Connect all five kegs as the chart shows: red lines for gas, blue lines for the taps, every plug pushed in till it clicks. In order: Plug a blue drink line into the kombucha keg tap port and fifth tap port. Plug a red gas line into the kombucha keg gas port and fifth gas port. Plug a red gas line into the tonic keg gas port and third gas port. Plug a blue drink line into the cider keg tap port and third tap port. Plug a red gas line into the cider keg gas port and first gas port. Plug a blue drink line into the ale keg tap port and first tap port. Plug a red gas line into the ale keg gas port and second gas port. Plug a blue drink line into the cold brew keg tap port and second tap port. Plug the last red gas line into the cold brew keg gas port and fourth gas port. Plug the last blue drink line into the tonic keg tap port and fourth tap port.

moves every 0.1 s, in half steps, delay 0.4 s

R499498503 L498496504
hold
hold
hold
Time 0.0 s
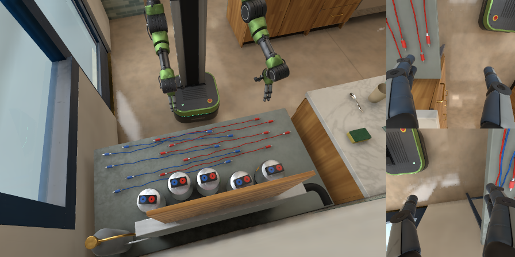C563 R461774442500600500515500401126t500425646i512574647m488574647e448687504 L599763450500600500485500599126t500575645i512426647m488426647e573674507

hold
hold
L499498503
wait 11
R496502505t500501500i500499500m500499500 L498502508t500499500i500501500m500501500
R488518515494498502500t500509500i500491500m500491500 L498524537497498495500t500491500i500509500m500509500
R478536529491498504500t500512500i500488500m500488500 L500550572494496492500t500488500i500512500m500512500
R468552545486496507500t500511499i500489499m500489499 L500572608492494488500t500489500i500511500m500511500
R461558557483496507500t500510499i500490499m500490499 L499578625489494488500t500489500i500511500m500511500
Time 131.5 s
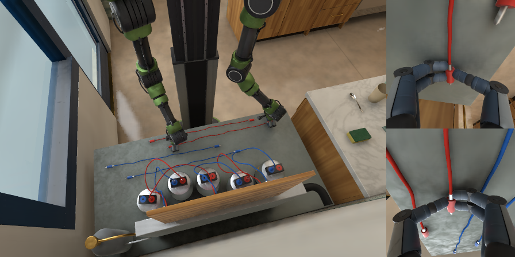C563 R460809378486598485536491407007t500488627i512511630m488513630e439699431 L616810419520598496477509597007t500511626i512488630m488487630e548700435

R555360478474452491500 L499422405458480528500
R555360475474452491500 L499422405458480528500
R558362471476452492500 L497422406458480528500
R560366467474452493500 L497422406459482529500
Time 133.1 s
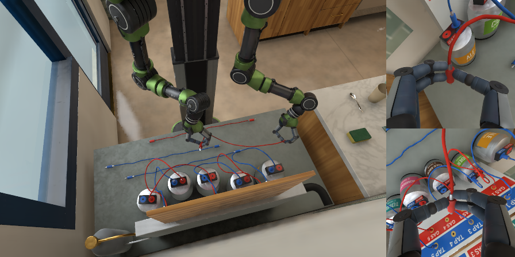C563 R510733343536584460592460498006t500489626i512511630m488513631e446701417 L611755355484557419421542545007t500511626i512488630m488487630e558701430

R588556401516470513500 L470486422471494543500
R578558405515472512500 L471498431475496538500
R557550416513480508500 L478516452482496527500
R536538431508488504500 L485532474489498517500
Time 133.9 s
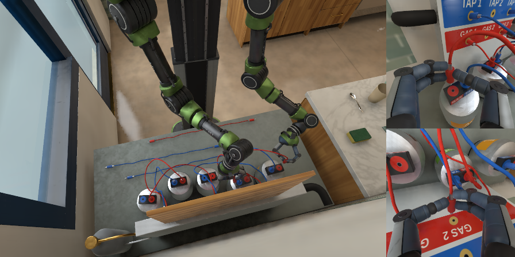C563 R542749308529595490593474527006t500489626i512511630m488513631e483687379 L602747327473518405405512529007t500511626i512488630m488487630e570700421

hold
hold
hold
R501500490499498498500 L498512501
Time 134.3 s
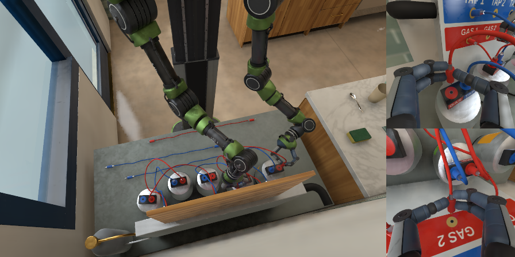C563 R544750304529595491593474528006t500489626i512511630m488513631e484686377 L602750327473516405405511529007t500512627i512488630m488487631e572700420

R504498478 L497524502
R505498468500498500500 L498532504
R506496465500498500500 L498534504
R504498471 L497530502
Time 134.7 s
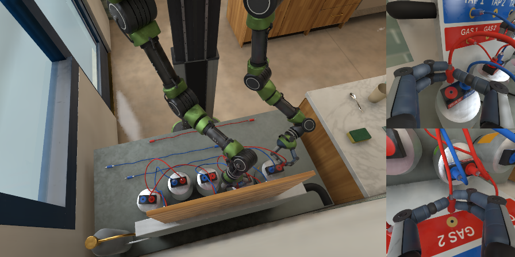C563 R544751304529595490593474528006t500489626i512511630m488513631e485685377 L602750327473516405405511529007t500512627i512488630m488487631e572700420

R503498479 L497522502
R501498487 L497512502
R498498497
Lt500489494i500511494m500512494
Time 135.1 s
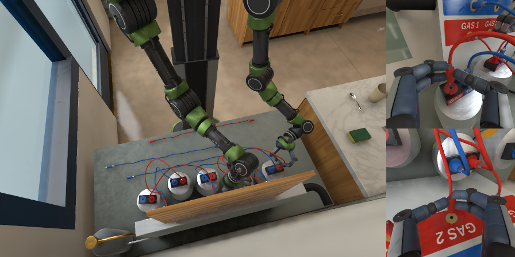C563 R545751298530595491592474529006t500489626i512511630m488513631e488681372 L602756327473516405405511529007t500512627i512488630m488487631e575699418

Rt500511494i500489493m500488493 Lt500487492i500512493m500513492
Lt500486491i500513492m500514492
hold
R499498496t500512493i500488493m500487492 L498506501
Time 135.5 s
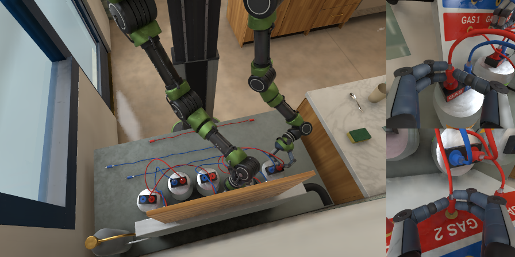C563 R545751296530595491592474529006t500489626i512511631m488513631e488680370 L602759327473516405405511529007t500512627i512488631m488487631e576698417

R501498490t500514492i500487492m500486492 L498510501
R501498487 L498514501
R502498484 L497514499
R500500486 L497514499
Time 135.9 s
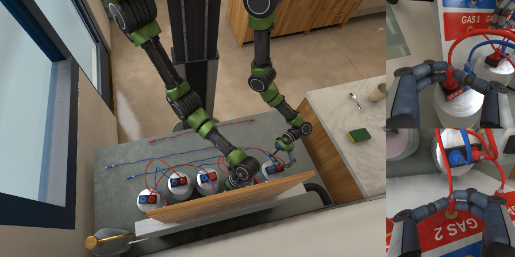C563 R546751296530595491592474529006t500489626i512512631m488513631e488680370 L602759327473516405405511529007t500511626i512488630m488487631e576698417

R502498484 L496516501
R502498484 L496518501
R503498483 L496518501
hold
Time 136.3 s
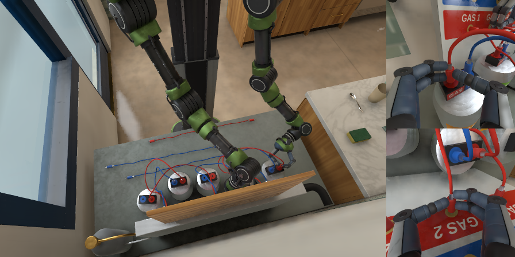C563 R546751294530595491592474529006t500489626i512512631m488513631e490678368 L602760327473515405405511529006t500511626i512488630m488488631e578698416

R502498484
hold
L498512501
hold
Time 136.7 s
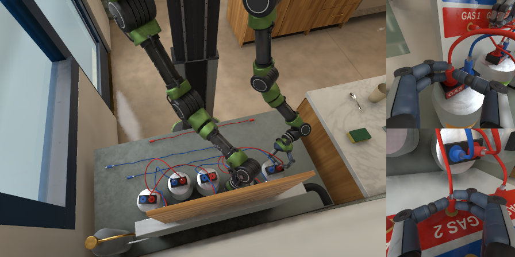C563 R546751293530595491592474529006t500489626i512512631m488513631e490677367 L602761327473515405405511529006t500511626i512488630m488487631e579697415

hold
R500500493t500513492 L497506499t500487492
R499500496t500508496i500492495m500490494 L498502501t500492496i500508495m500509494
Rt500497501i500502498m500500498 Lt500503501i500499499m500499498
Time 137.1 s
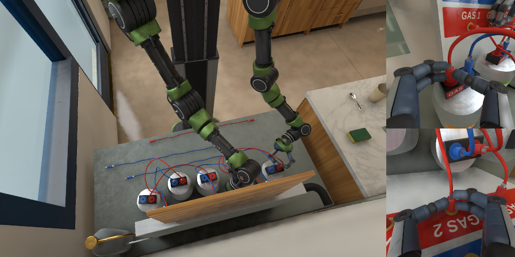C563 R546751293530595491592474529006t500490626i512512631m488514631e491677367 L602761327473515405405511529006t500511626i512488630m488487631e579697415

R497494499t500489503i500508500m500506499 L499500506t500510503i500492500m500493499
R489464512497504499500t500488503i500509500m500507499 L505496526t500511503i500491500m500492500
R478432536496510498500t500490503i500508501m500507500 L512484550t500510503i500492500m500492500
R467416577488524493500t500496501i500503500m500503500 L513460570501500497500t500504501i500497500m500496500
R456422611483536489500 L510440580503500493500m500499500
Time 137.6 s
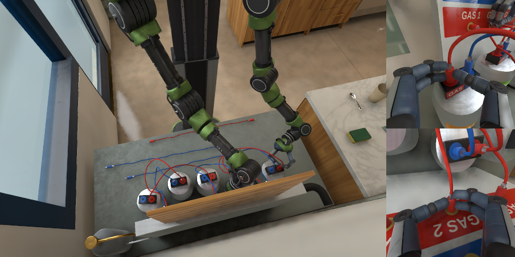C563 R546751293530595491592474529009t500488626i512514630m488515631e490677367 L602761327473516405405511529010t500513627i512486630m488486630e578698415

R430438621481542486500t500501500 L504446589508500483500t500499500
R402452609482542483500 L497464593512498471500
R377466586486538483500 L490482593516498463500
R364478569489536483500 L485492589517498460500
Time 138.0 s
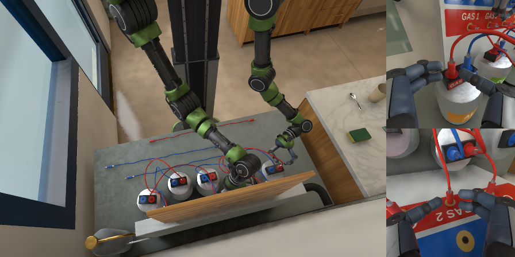C563 R543740299531594483594473522027t500477630i512521631m488521630e482688380 L604758335473517405405511529028t500523630i512478630m488478630e571700422

R356486555494534484500 L481500583519498461500
R352490548496532486500 L478506579519500461500
R350490545499530488500 L477514578522504461500
R350492542501530490500 L477520578523508463500
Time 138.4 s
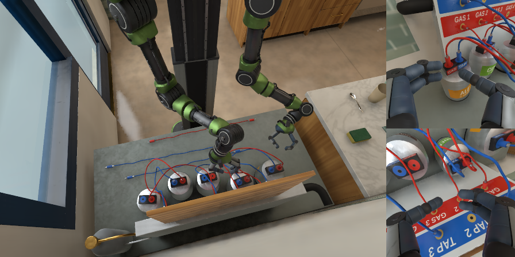C563 R523731318534587464593464500026t500478629i512521630m488521630e463699399 L604752354479531407409528530026t500522630i512478630m488479630e556701431

R351494539504532492500 L477530573528514467500
R350498535506534494500 L477536566530518473500
R352502534508534494500 L477542556533522478500
R351506532508534494500 L478546546534524482500
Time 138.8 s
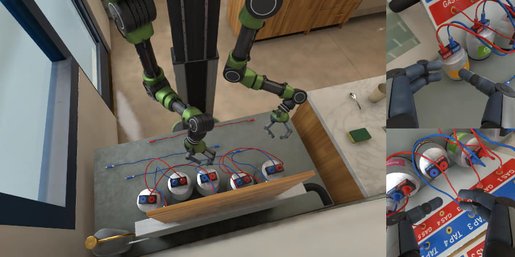C563 R500729325533584457589457485026t500478629i512521630m488521630e448701416 L600754366486545412416543534026t500522630i512478630m488479630e542699435

R354512533509536496500 L474548534536526486500
R354520533509538496500 L471550524537526487500
R355532532511538498500 L467550515538524489500
R358546532512540499500 L465550509537522487500
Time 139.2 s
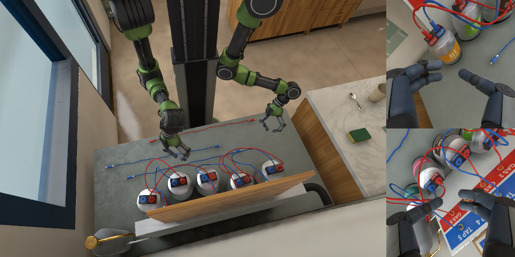C563 R473729331529584454582453466026t500478629i512521630m488521630e444700430 L596761378486562423429548551026t500522630i512478630m488479630e537698437

R369564530513542501500 L462550504536522486500
R378582526514542503500 L457550500537520483500
R392602522515542504500 L451550494534520479500
R406616517516540506500 L445550493532518476500
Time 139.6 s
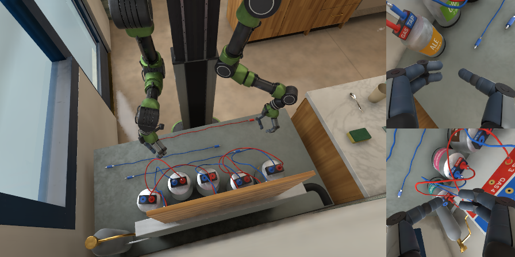C563 R447733337521586453570453446026t500478629i512521630m488521630e451698437 L591770382481579442442538571026t500522630i512478630m488479630e538698441

R420626513516540506500 L439550495527518472500
R428634512517538508500 L436548497524518467500
R436638509517538508500 L431548498520516465500
R444640506517536508500 L432546495516516463500
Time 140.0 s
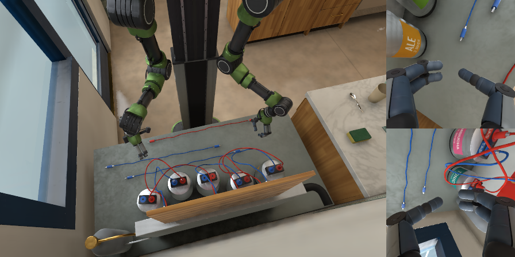C563 R426748341509590457554459427026t500478629i512521630m488521630e455699433 L583779382484592463455527585026t500522630i512478630m488479630e543698447

R450638504517534508500 L437544492513514465500
R455632504516532509500 L443540490511512469500
R464610504514528507500 L455532489509508477500
R472582504512522507500 L466524492508506483500
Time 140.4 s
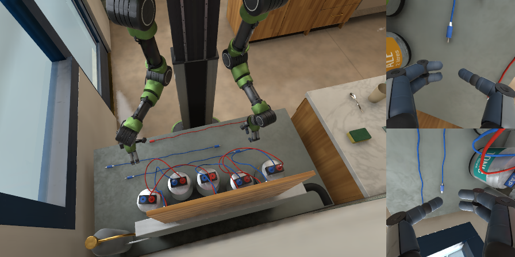C563 R413772343497594466537469412026t500478630i512521630m488521630e453701424 L572788382501598479469521593026t500522630i512478630m488479630e552698453

R483546504 L481512496505504489500
hold
R499504503
hold
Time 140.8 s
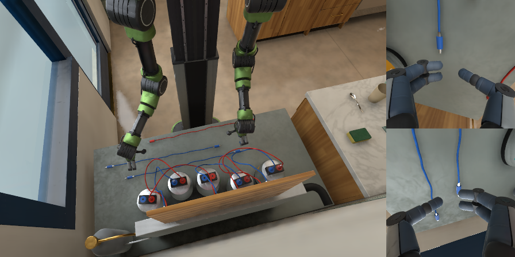C563 R405795343487596476520479404026t500478630i512521630m488521630e447701410 L563795380518597485480519596026t500522630i512478630m488479630e560699448

L501500502
hold
B499492500
B496479500
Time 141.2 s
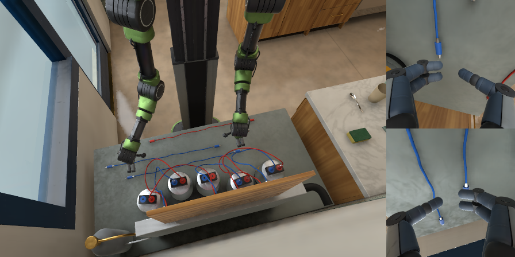C563 R403799344485597478517481403026t500478630i512521630m488521630e446701408 L561796380522597486482518597026t500522630i512478630m488479630e560700447

B494465500
B492455500
B491449500
B490448500
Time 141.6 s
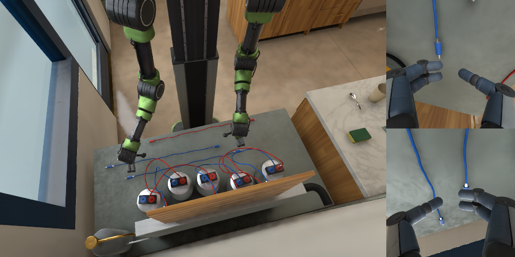C563 R402799344485596478517481403026t500478630i512521630m488521630e442701408 L560797380521597486481518597026t500522630i512478630m488479630e556700447

B491453500
B493463500
B496476500
R511494502
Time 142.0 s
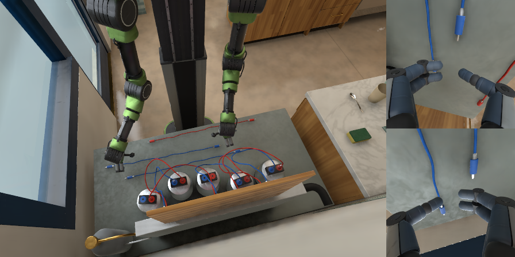C563 R380799344485597478517481403026t500478630i512521630m488521630e421701409 L538796381521597486482518597026t500522630i512478630m488479630e535700448

hold
hold
hold
hold
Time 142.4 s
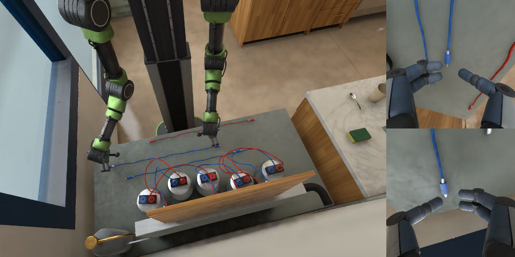C563 R365799345486597478517481403026t500478630i512521630m488521630e409701410 L523796381522597486482518597026t500522630i512478630m488479630e523700448

hold
hold
hold
hold
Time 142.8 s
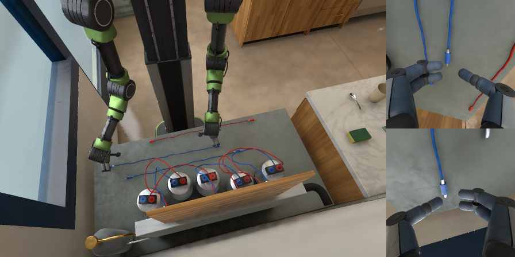C563 R368799345485596478517481403026t500478630i512521630m488521630e410701409 L525797381521597486481518597026t500522630i512478630m488479630e524700448

hold
hold
hold
hold
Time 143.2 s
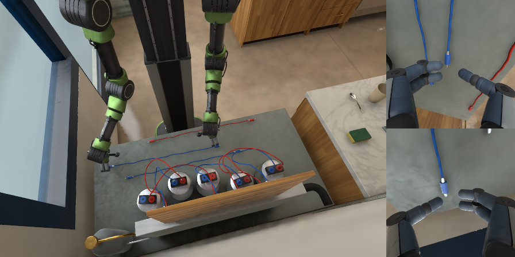C563 R366799345485597478517481403026t500478630i512521630m488521630e409701409 L524796381521597486482518597026t500522630i512478630m488479630e523700448

hold
hold
R502520506508498502500 L506522491506500501500
R504540509517498503500 L512546482514500503500
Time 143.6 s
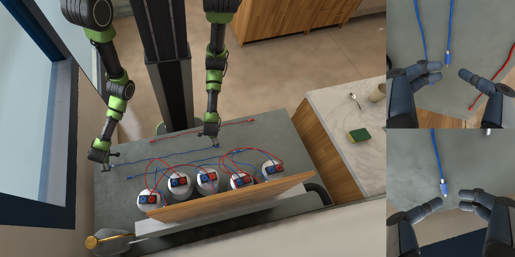C563 R367799345485597478517481403026t500478630i512521630m488521630e409701409 L524797381521597486482518597026t500522630i512478630m488479630e523700448

R504554509519498504500 L513564477517498503500
R503556508517498503500 L512566478517498503500
R502548506 L507558486
R501536504 L504544495
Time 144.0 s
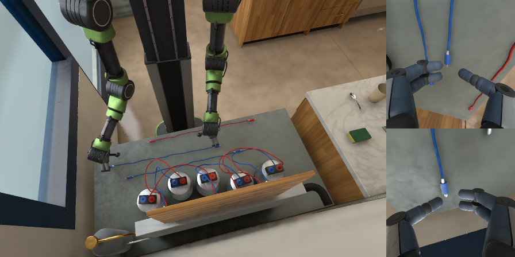C563 R367801346485597481518484403026t500478630i512521630m488521630e408700406 L525799380521597488482516597026t500522630i512478630m488479630e523700443

R501520504 L501526502
hold
hold
hold
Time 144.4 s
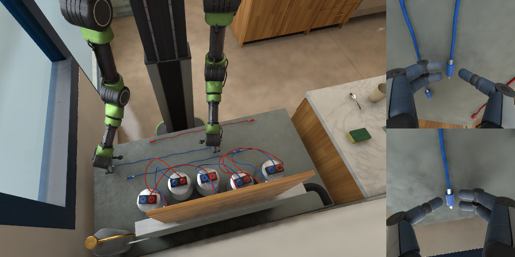C563 R367811347483598489519493402026t500478630i512521630m488521630e404699396 L527810377519598497480507598026t500522630i512478630m488479630e522701429

Rt500498501
Rt500503501i500496500m500496500 Lt500497501i500504500m500504500
Ri500495500 Lt500496501i500505500m500505500
Rt500504501i500495500m500496500 Li500505500
